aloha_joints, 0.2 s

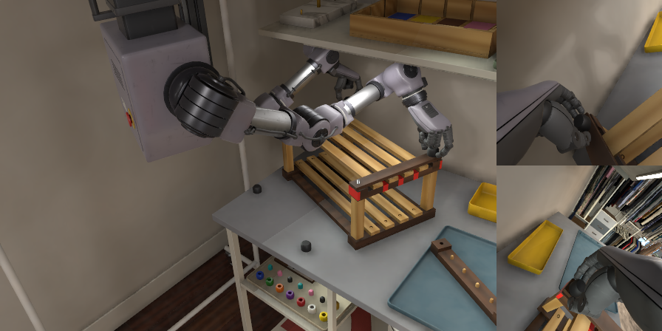R joints 51 -18 47 -49 -96 83, 659 -189 230, 0 0 -100, 25 -97 0, 33, tips 15 23 124, 23 71 125, 5 71 125, -11 40 66, -27 37 59. L joints 36 -8 84 -6 -84 -3, 651 205 229, 0 1 -100, -100 8 0, 33, tips 15 -23 124, 23 -71 125, 5 -71 125, -11 -40 66, -27 -38 59. Torso joints 689. Base. Camera -177 -1013 924, 29 79 -54, 91 -40 -11
[0.632, -0.148, 1.474, -0.109, -1.463, -0.057, 0.35, 0.015, -0.023, 0.124, 0.023, -0.071, 0.125, 0.005, -0.071, 0.125, -0.011, -0.040, 0.066, -0.027, -0.038, 0.059, 0.887, -0.319, 0.821, -0.851, -1.676, 1.451, 0.35, 0.015, 0.023, 0.124, 0.023, 0.071, 0.125, 0.005, 0.071, 0.125, -0.011, 0.040, 0.066, -0.027, 0.037, 0.059, 0.689, 0.000, 0.000, 0.000]

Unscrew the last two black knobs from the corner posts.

[0.662, -0.063, 1.469, 0.169, -1.525, -0.321, 0.22, 0.015, -0.030, 0.124, 0.022, -0.065, 0.125, 0.005, -0.065, 0.125, -0.011, -0.040, 0.066, -0.027, -0.038, 0.059, 1.043, -0.302, 0.534, -0.775, -1.776, 1.813, 0.22, 0.015, 0.030, 0.124, 0.023, 0.067, 0.125, 0.005, 0.063, 0.125, -0.011, 0.040, 0.066, -0.027, 0.037, 0.059, 0.688, 0.000, 0.000, 0.000]
